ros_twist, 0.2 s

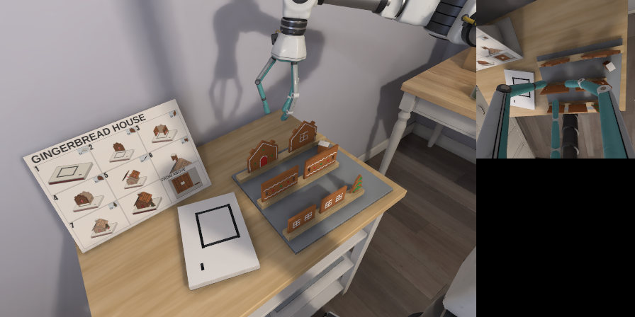R 544 -174 255, 1 20 -98, -80 -59 -13, 46, tips 0 -29 200, 26 15 200, -26 15 200. Base. Camera 123 320 691, 57 -45 -68, -68 -73 -9

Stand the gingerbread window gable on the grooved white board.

twist: {linear: {x: 0.010, y: -0.070, z: -0.057}, angular: {x: -0.32, y: 0.08, z: -0.63}}
gripper: {position: 0.046}
thumb: {thumb_x: 0.000, thumb_y: 0.000, thumb_z: 0.000}
index: {index_x: 0.000, index_y: 0.000, index_z: 0.000}
middle: {middle_x: 0.000, middle_y: 0.000, middle_z: 0.000}
cmd_vel: {linear: {x: 0.000, y: 0.000}, angular: {z: 0.00}}
